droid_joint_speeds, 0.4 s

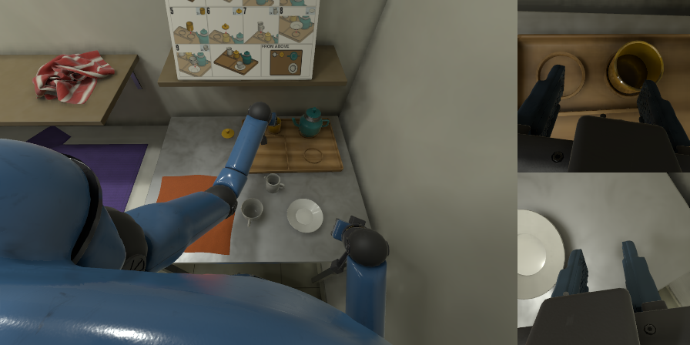R joints -19 -19 144 -11 -97 19, 381 -161 95, 50 -4 -87, -8 -100 0, 36. L joints -2 31 76 -8 -68 12, 752 218 83, 63 10 -77, 16 -99 0, 73. Torso joints 686. Base. Head 19 57. Camera 96 22 738, 51 18 -84, 32 -95 0

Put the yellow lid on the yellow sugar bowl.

[0.01, 0.00, 0.00, 0.01, 0.00, -0.01, 0.61, 0.41, -0.45, 0.53, 0.42, 0.11, -0.59, 0.26, 0.000, 0.000, 0.000, 0.000, 0.00, 0.00]
